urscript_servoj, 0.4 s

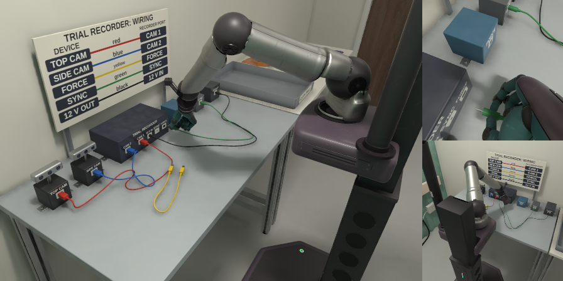R joints -38 70 -41 89 47 21 83, 640 44 851, 40 35 -85, 2 -93 -37, 1, tips 18 35 106, 19 56 108, 7 45 63, -10 43 56, -22 42 51. Torso joints 774. Base. Camera -41 916 1502, 42 -73 -54, -85 -52 3
servoj([-0.6581, 1.2252, -0.7200, 1.5453, 0.8166, 0.3591, 1.4490])
rq_move(253)
set_thumb([0.018, 0.035, 0.106])
set_index([0.019, 0.056, 0.108])
set_middle([0.007, 0.045, 0.063])
set_ring([-0.010, 0.043, 0.056])
set_little([-0.022, 0.042, 0.051])
set_torso([0.774])
set_base([0.000, 0.000, 0.0000])

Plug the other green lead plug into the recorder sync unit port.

servoj([-0.6780, 1.2853, -0.7248, 1.4510, 0.8395, 0.4313, 1.5516])
rq_move(255)
set_thumb([0.019, 0.044, 0.102])
set_index([0.020, 0.047, 0.104])
set_middle([0.007, 0.045, 0.062])
set_base([0.000, 0.000, 0.0001])
